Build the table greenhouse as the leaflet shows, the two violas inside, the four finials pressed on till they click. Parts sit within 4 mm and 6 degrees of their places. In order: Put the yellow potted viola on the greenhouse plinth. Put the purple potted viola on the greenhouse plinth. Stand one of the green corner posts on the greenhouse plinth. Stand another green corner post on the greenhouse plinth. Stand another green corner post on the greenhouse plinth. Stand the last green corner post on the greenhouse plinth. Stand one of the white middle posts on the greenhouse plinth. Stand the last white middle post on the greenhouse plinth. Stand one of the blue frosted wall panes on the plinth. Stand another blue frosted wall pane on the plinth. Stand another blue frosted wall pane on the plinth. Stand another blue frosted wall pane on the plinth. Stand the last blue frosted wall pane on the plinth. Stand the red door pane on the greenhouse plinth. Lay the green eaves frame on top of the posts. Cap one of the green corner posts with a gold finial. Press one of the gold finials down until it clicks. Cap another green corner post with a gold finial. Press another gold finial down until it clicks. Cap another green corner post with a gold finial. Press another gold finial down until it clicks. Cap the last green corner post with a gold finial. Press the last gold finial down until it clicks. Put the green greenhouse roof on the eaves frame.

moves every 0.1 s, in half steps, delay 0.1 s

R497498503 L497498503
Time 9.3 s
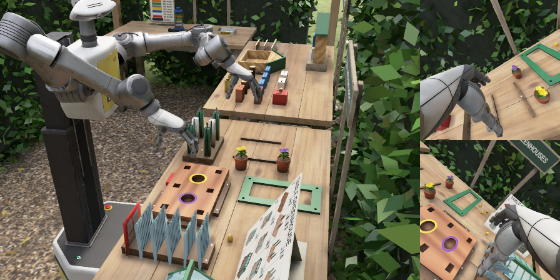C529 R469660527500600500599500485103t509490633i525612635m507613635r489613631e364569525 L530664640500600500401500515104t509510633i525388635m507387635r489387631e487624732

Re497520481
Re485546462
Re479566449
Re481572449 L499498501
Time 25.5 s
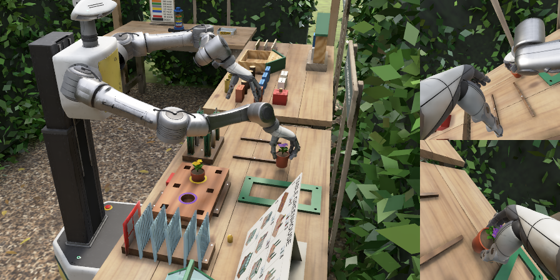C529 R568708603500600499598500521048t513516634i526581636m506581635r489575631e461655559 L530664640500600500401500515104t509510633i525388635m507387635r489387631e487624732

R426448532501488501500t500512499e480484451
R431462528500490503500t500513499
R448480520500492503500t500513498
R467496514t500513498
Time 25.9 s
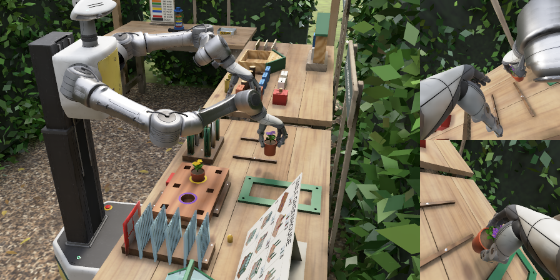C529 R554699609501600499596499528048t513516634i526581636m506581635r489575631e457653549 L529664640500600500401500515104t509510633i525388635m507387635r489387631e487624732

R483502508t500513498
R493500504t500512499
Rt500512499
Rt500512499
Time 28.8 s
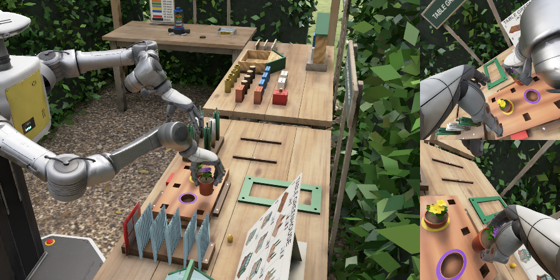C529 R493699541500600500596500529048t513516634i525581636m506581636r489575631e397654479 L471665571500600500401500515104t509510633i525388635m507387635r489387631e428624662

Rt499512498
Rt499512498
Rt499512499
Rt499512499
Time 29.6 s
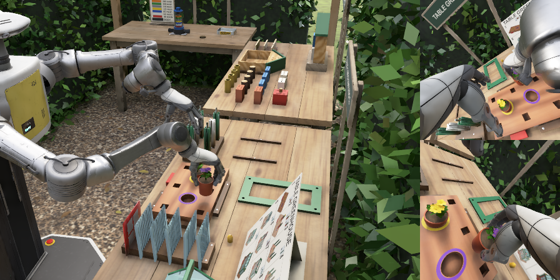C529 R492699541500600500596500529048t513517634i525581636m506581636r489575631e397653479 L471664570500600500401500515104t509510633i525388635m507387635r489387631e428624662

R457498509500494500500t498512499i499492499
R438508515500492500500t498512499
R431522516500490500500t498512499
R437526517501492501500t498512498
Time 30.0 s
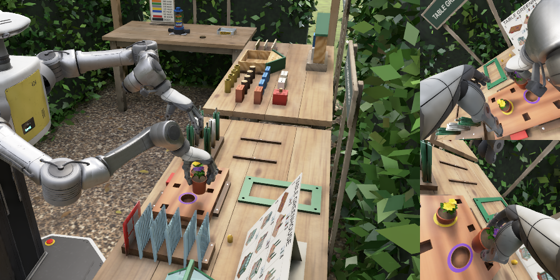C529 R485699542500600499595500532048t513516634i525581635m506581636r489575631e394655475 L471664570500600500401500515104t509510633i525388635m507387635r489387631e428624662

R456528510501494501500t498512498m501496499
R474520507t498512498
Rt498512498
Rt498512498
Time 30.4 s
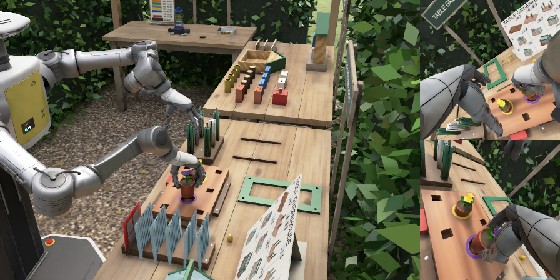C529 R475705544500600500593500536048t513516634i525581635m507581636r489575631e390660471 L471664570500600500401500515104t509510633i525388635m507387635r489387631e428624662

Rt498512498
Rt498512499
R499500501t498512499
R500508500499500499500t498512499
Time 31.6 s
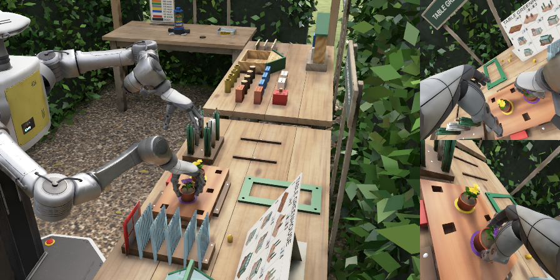C529 R476714544502600498593499536048t513516634i525581636m507581636r489575631e388665472 L471664570500600500401500515104t509510633i525388635m507387635r489387631e428624662

R499500501t499512499
R499500501t499512498
Rt499512498
Rt499509499i499495499m500497499 L498498504t500498501i500502501m500502500r500502500
Rt500502500i500498500m500499500 L499496514t501495501i500506501m500506500r500506500
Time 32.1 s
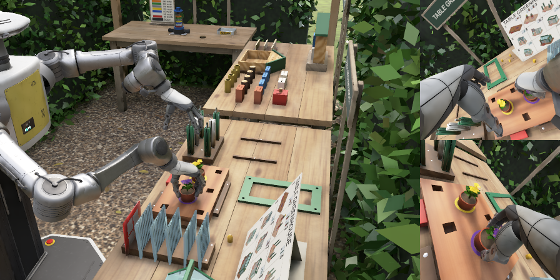C529 R476714544502600498593499536048t513516634i525581635m507581635r489575631e388665472 L471664570500600500401500515104t509510633i525388635m507387635r489387631e428624662

R499498501500498500500t500499500i500501500m500501500 L500494530500502500500t501492500i500509500m500509500r500509500
Rr500501500 L501498555500504500500t502490500i500508499m500510500r500510500
Rt500499500i500501500m500501500r500502500 L506506581500504500500t502490500m500510500r500510500
R497494503i500501500m500501500 L507512601500506500500t502490500i500505499m500511500r500510500
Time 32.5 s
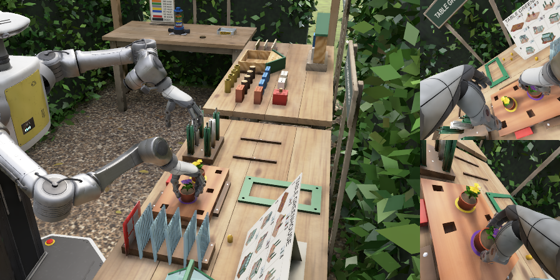C529 R476714544502600499593499537052t513514634i526583636m507582636r489576631e389665472 L472664580500600500401500517082t511498634i525400635m506400635r489399631e426624672

R497488503t499497500i500504500m500504500r500504500 L507516609500506500500t502490500i500507500m500511500r500511500e461506600
R497478500t499494500i500508500m500508500r500509500e507482499 L508520611500506500500t502489500i500510500m500511500r500511500
R499466499t499493500i500509500m500510500r500515500 L507522609500506500500t502489500i500511500m500511500r500511500
R499444499t499496500r500513500 L507524609500506500500t502490500i500511500m500510500r500510500
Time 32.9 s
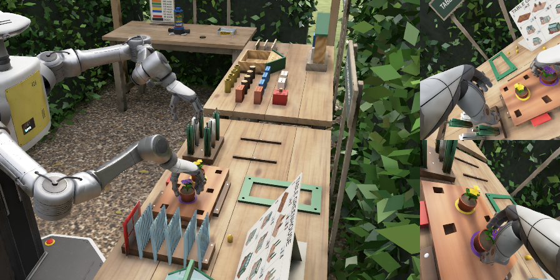C529 R476710544502600498593499537064t512509634i526590636m507590636r489586632e389662471 L473668603500600500402500521057t513485634i525410635m506414635r489413631e416625693

R497430500t500499500i499503500m499503500 L506528608500506500500t500498500i500510500m500505500r500505500
R495424494t500501500 L506528599500506500500t500498500i500505500m500503500r500503500
R488432484500502500500 L507526585t500502500i500499500m500501500
R474442459500508500500 L504522558501502501500t501488498i500505499m500504499
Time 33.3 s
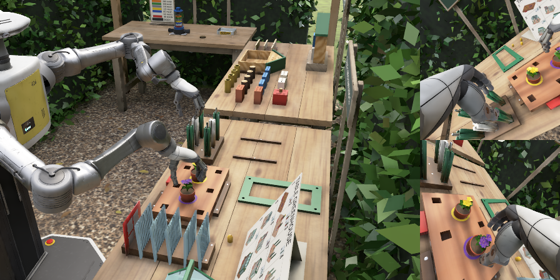C529 R475698544502600498593499537068t512508634i525593636m506593636r489593632e390657470 L475674621500600500403500525046t513481634i525419635m506419635r489419631e407627705

R461448433500512500500 L501516531501502501500t500499500i500502500m500501500r500501500
R449452414501514501500 L498508510t500497500m500501500
R444450408501516501500e443460433 Lt499503501m500499501
R443450406500516503500 L497498500m500499500
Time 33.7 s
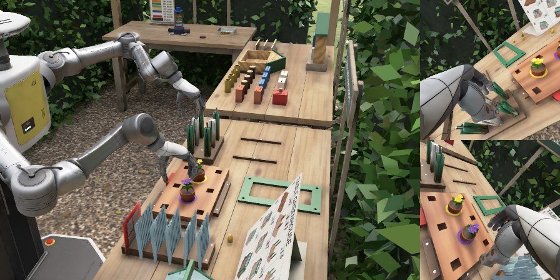C529 R468687530502600499596498529068t512509634i525593636m506593636r489593632e383651460 L475677628500600500404500526040t514477634i525420635m506421635r489420631e402627710

R443450406500516503500
R444452408500516503500
R444452408501516501500
R443454406501516501500
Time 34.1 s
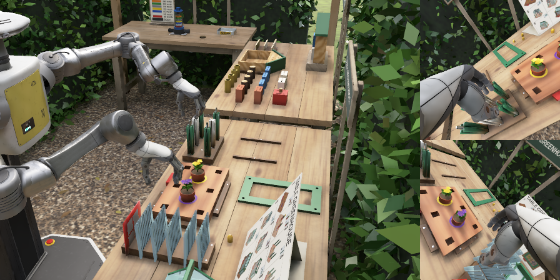C529 R457677512501600499598499518068t512509634i525593636m506593636r489593632e370642447 L475677628500600500403500526042t514478634i525420635m506420635r489420631e402627710

R441454405500516500500
R441454405499516501500
R443454406500516503500
R443456406500516503500
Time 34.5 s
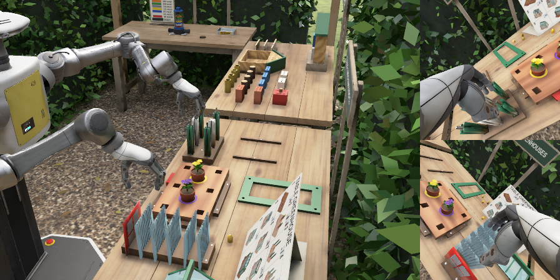C529 R444667490501600499600499505068t512509634i525593636m506593636r489593632e347630435 L475677628500600500403500526042t514478634i525420635m506420635r489420631e402627710

R443456406501516501500e410438481
R443456406501516501500e411436488
R444456408501518501500e411438494
R446460414499516501500e421440502
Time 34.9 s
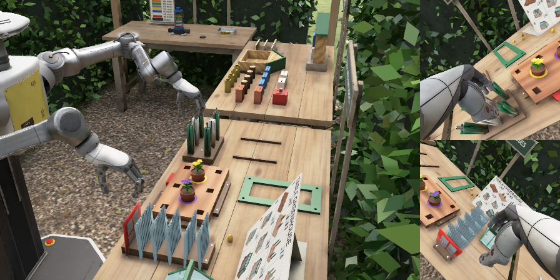C529 R433659470500600500600500493068t512509634i525593636m506593636r489593632e327617432 L475677627500600500403500526042t514478634i525420635m506420635r489420631e402627710

R453468424499514501500e432450505
R465480446499510501500
R478492466500506500500
R489496485
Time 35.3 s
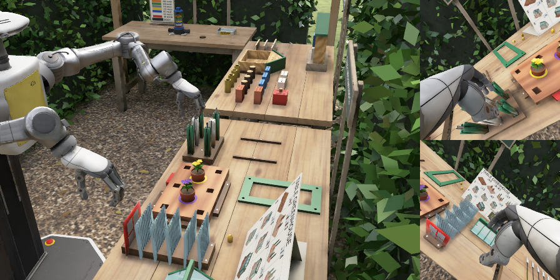C529 R426654459500600500599500486068t512509634i525593636m506593636r489593632e317609433 L475677627500600500403500526042t514478634i525420635m506420635r489420631e402627710

hold
hold
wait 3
R497500503 L496496501
hold
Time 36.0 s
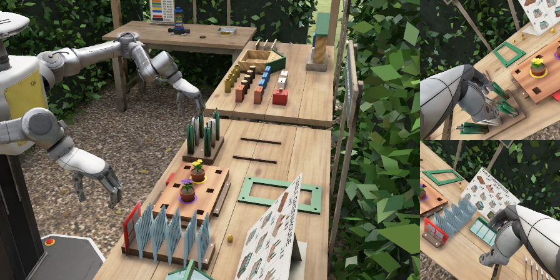C529 R426654457500600500599500486068t512509634i525593636m506593636r489593632e315608433 L475677627500600500403500526042t514478634i525420635m506420635r489420631e402627710

hold
hold
L499510501
L499526501499500499500
L499550501
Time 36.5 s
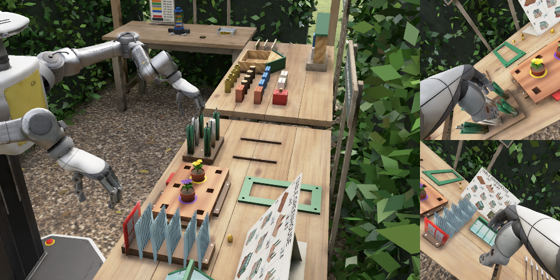C529 R426655458500600500599500486068t512509634i525593636m506593636r489593632e315608433 L475677627500600500403500526042t514478634i525420635m506420635r489420631e402628710

L497570503t500498500i500501500m500501500r500502500e503538497
L499576501t501495500i500504500m500505500r500505500e506536495
Re507504499 L499568501i500504500r500505500e504538496
L499548501t501496500i500504500m500505500r500505500e502532496
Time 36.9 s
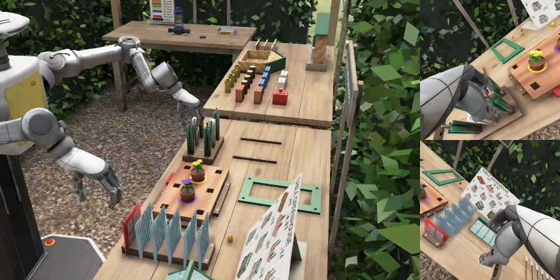C529 R426655458500600500599500486068t512509634i525593636m506593636r489593632e315608433 L475690627500600500403500526038t514476634i525422635m506422635r489422631e402634710

L497528503t501496500i500504500m500505500r500505500
L496518501i500504500m500505500r500505500
Lt501496500i500504500m500505500r500505500
Lt501496500i500504500m500505500r500505500
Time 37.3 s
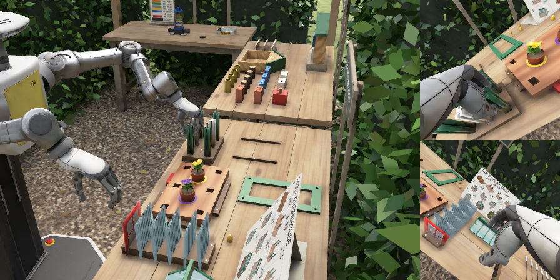C529 R426655458500600500599500486068t512509634i525593636m506593636r489593632e315607433 L475698627500600500403500526026t515471634i525428635m506429635r489429631e402639710

Lt501496500i500504500m500505500r500505500
Lt500501500i500505500m501500500r500505500
Li500505500m500499500r500505500
Lt501495499i500501500m500502499r500503500
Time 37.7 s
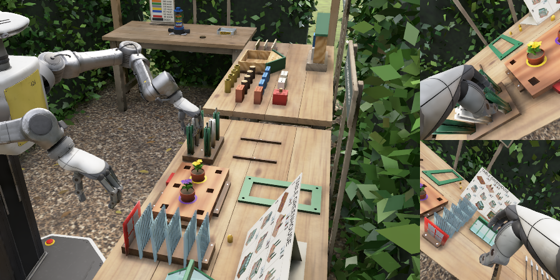C529 R426655458500600500599500486068t512509634i525593636m506593636r489593632e315607433 L475698627500600500403500526022t515470634i525432636m507432636r489436631e402639710

Lt501486497i499503499m499505499
L499496501t502480495i499506497m500506498
L499486501t502482495i499508497m500506498
L499472501t501483495i499510497m500508497
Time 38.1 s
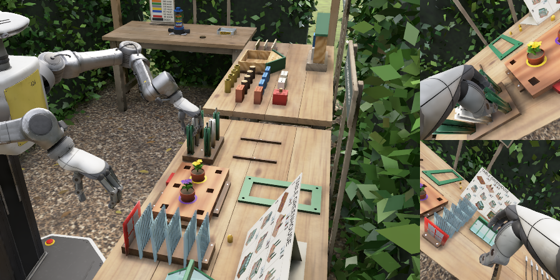C529 R426655458500600500599500486068t512509634i525593636m506593636r489593632e315607433 L475698627500600500403500526019t516467634i525432636m506432636r489438631e402639710

L499450501t501486496i499508498
L499436496t501489497i499507498m500507498
L504434469t501488497
L515444438t501486496i499508498
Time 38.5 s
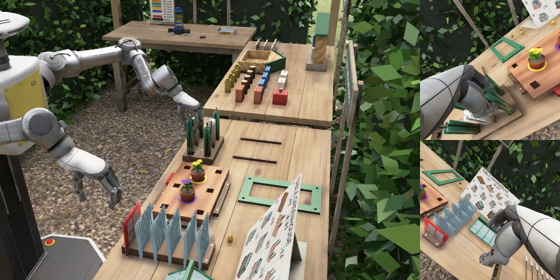C529 R426654458500600500599500486068t512509634i525593636m506593636r489593632e315607433 L475687627501600500403501526019t516467634i525432635m507432636r489438631e403633709

L527462414t501484495i499509497m499508497e563496427
L538478401501498499500t501483495e566502411
R499498501 L544488399502498496500t501483495
L548490401503500494500t501483495
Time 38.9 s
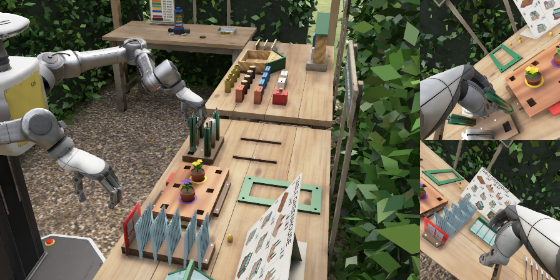C529 R426655458500600500599500486068t512509634i525593636m506593636r489593632e315608433 L481681612500600500403500526019t516467634i525433635m507432636r489438631e413632698

L552496405502500493500t501483495
L553498406502500493500t501483495
L553502406502500493500t501483495
L553502404503500492500t501483495e533506387
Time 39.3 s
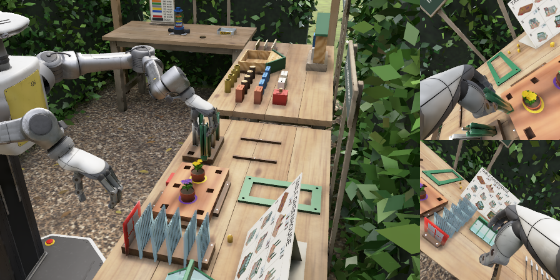C529 R426655458500600500599500486068t512509634i525593636m506593636r489593632e315607433 L492680592503600502403502525019t516467634i525433635m506432636r489438631e424635677

L548504401502500490500t501483495e527506384
L539504400503500489500t501483495e520506382
L525506397505500488500t501483495e512510382
L513508394505500488500t501483495e503512384
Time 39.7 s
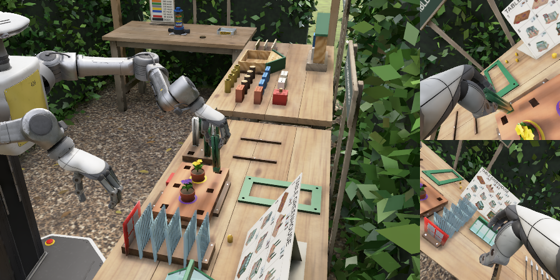C529 R426655457500600500599500486068t512509634i525593636m506593636r489593632e315607433 L503681569508599506404507526019t516467634i525433635m506432636r489438631e430635649

L492510392505500488500t501483495e496512391
L473510395505502488500t501483495e491514400
L454510401505502488500t501483495e488516412
L441512408505500488500t500486496i499507498e485514417
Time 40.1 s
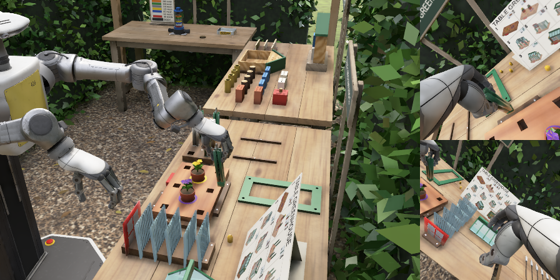C529 R426655457500600500599500486068t512509634i525593636m506593636r489593632e315607433 L501683547516598510404513527019t516467634i525433635m506432636r489438631e429637629

L431512411505500488500t500488497i499505498m500507497e483510418
L426512418505500488500t500487496i499506498e481510423
L427512428505500490500t500485496i499508498m500508497e480512430
L432512440503500492500t501483495e479512444
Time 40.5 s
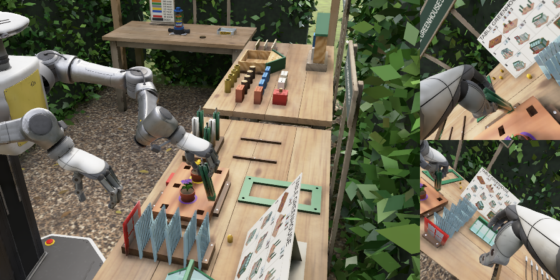C529 R426655457500600500599500486068t512509634i525593636m506593636r489593632e315608433 L488686529524596514406519527019t516468634i524432635m507432636r489438631e426639614

L451508458t500483495
L467508476t500485496
L485504492501500499500t500487496i500506498
Lt500488497m499507497
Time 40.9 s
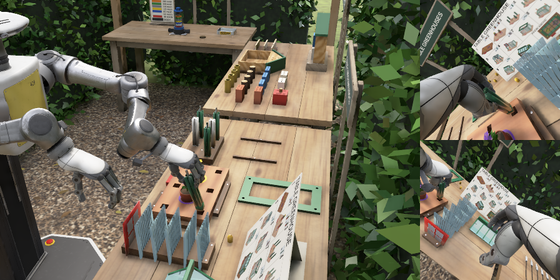C529 R426655457500600500599500486068t512509634i525593636m506593636r489593632e315607433 L480688521527595515406522527019t516467634i524433635m507432636r489438631e424641609

Lt500488497i500505498
Lt500488497
Lt500488497
Lt500488497
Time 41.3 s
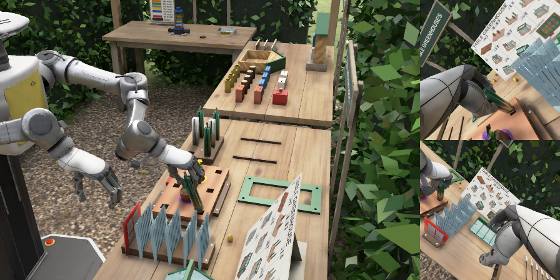C529 R426655458500600500599500486068t512509634i525593636m506593636r489593632e315607433 L479689520527595515406522528019t515468634i525433635m506432636r489438631e424641608

L500502503501500499500t500488497
L501510501504498496500t500488497
L500514500504496496500t500488497
L500510500503498497500t500488497i499505499
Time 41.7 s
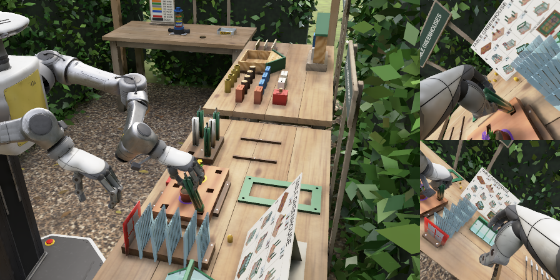C529 R426655458500600500599500486068t512509634i525593636m506593636r489593632e315607433 L480690520528594518407523527019t515468634i525433635m506433636r489438631e423641607

L494504500t500488497
L490500498t500488497
L492500500497500503500t500488496
L501498504494500508500t499488496
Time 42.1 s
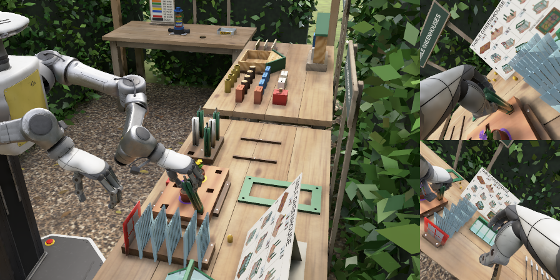C529 R426655458500600500599500486068t512509634i525593636m506593636r489593632e315607433 L479692519528594518406523527019t515468634i525432635m506433636r489438631e423643606

L514498512492500515500t499488496
L523500517488500522500t499488497
L530504521486500526500t499488497
L531506523486500526500t499487496
